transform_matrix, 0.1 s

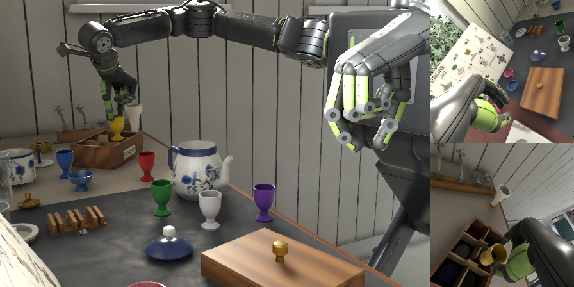R 415 -568 125, 0 0 -100, -80 -60 0, 22, tips 15 21 124, 15 70 126, 6 45 63, -10 43 56, -22 41 51. L 523 276 232, 0 0 -100, -76 65 0, 13, tips 15 -33 125, 24 -60 125, 6 -61 126, -10 -40 66, -21 -39 60. Base. Camera 982 597 363, -59 -77 -25, -79 61 -1
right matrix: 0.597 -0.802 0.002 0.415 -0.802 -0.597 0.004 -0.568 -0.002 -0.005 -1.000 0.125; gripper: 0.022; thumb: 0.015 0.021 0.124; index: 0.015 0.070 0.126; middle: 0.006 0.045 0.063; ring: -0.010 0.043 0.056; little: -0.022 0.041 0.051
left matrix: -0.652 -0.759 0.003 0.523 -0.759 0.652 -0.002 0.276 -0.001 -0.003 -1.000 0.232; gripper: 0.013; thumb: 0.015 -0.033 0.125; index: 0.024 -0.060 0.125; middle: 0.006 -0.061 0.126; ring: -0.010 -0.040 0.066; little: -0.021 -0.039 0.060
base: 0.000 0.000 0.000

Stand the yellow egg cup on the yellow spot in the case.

right matrix: 0.597 -0.802 0.004 0.416 -0.802 -0.597 0.004 -0.568 -0.001 -0.005 -1.000 0.098; gripper: 0.007; thumb: 0.015 0.030 0.122; index: 0.016 0.060 0.124; middle: 0.006 0.045 0.062; little: -0.021 0.041 0.051
left matrix: -0.652 -0.759 0.003 0.523 -0.759 0.652 -0.002 0.276 0.000 -0.004 -1.000 0.232; thumb: 0.015 -0.032 0.125; index: 0.024 -0.061 0.125
